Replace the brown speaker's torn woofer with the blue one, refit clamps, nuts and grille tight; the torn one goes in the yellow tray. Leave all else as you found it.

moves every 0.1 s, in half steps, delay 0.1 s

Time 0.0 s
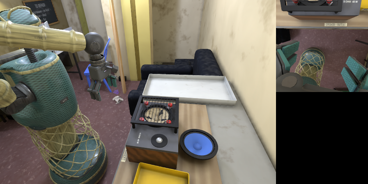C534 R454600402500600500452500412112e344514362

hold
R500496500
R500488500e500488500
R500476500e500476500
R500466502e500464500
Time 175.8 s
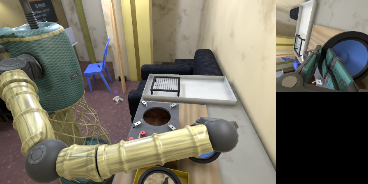C534 R558621363516565575486576437015e429596314

R481396513e493466489
R466402528
R449414542
R434434555
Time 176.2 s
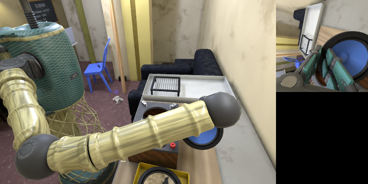C534 R554601366516565574486576437015e428588312

R425454561e452496466
R419474566e452506468
R417488568e452508470
R417492568e454504473
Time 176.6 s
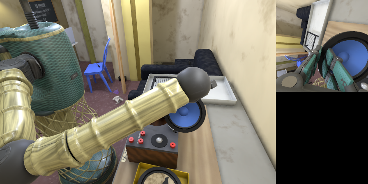C534 R537590381516565574486576437015e415587303

R417496568e460504477
R425496563e467500482
R436498553e469502484
R451506539
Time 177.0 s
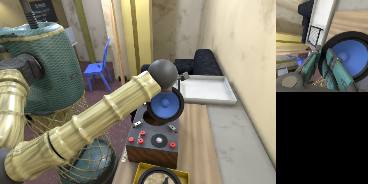C534 R522590393516565575486576437015e409587299

R466510526
R483506513
hold
R500496502
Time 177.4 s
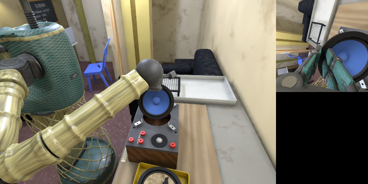C534 R514592399516565575486576437015e405587297

hold
hold
hold
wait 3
R499518514488500503500
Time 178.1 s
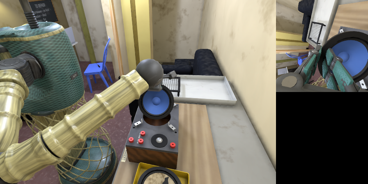C534 R514592400516565575486576437015e405587297

R502542526476500504500e527488512
R504548530473500506500e537490519
R504544526473500506500
R503540520474500504500
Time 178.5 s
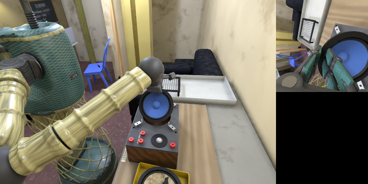C534 R515601404513576563483565426015e410586300

R501538518476500504500
R503532516480500505500e531490518
R503530518480500505500
R503530518478500504500
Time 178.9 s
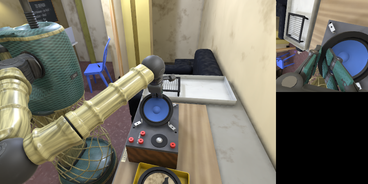C534 R516612409510587548482549415015e419582305

R503528518473500506500
R503530520471500508500e546478531
R502532522469500508500e553480540
R502534522467500508500e551478540
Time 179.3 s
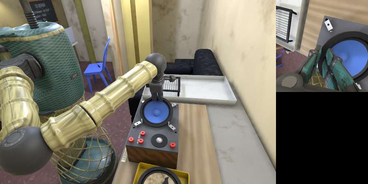C534 R517618412506594532480533408015e426579309

R503534520466500505500e553474544
R501532516468500506500e549478542
R501530514469500506500
R501526510473500506500
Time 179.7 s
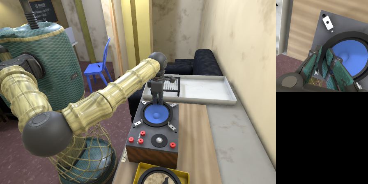C534 R518628416501600507479507403015e439574320

R500524506477500506500
R500516504484500503500
R500510504488500501500
R498502502
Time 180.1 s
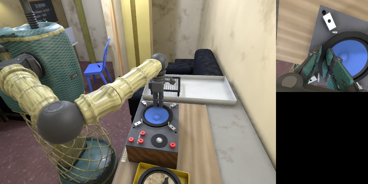C534 R518632417499600495478495402015e443572325

R498498502e506506502
Re504508500
hold
R500500502500500500512
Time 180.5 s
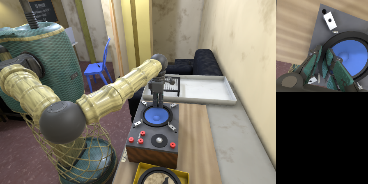C534 R518633417499600494479494403015e444572326

hold
hold
hold
R500498500
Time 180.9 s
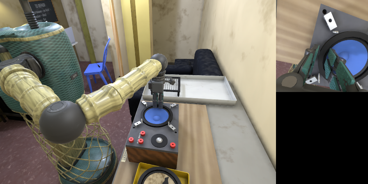C534 R518633417499600494479494402027e444572326

R500478502
R500456498500502500500
R508448477500516500500e491472491
R518454447502532498500e478486476
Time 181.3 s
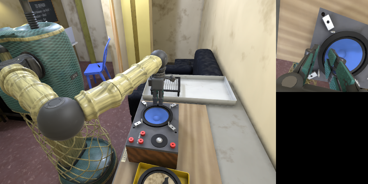C534 R518627417499600494477494403027e444569326

R528470414502544496500e466494465
R534486388504552496500e453498454
R535498380504554498500e451504454
R537496380504554498500e457504461
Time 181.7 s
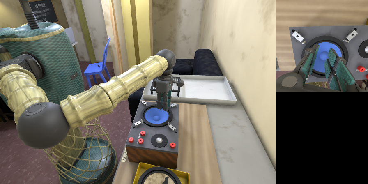C534 R524622397499600497445497416027e437567319

R534500386502552498500e462506467
R530504398502546498500e472506476
R521512427502534498500e481506485
R513520461500520498500e489508491
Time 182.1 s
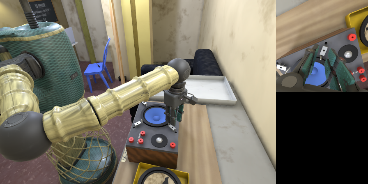C534 R531622373499600501419499441027e429569312

R505514486e494506496
Re498504498
hold
R500502502
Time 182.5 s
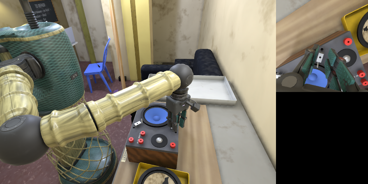C534 R532624370500600500416500446027e428570310

hold
hold
hold
R500498502
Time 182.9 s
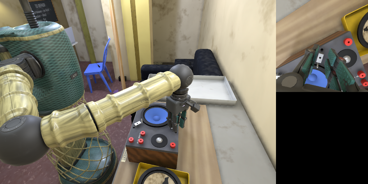C534 R532625370500600500416500446027e428570310

R502498502
hold
hold
hold
R498514500
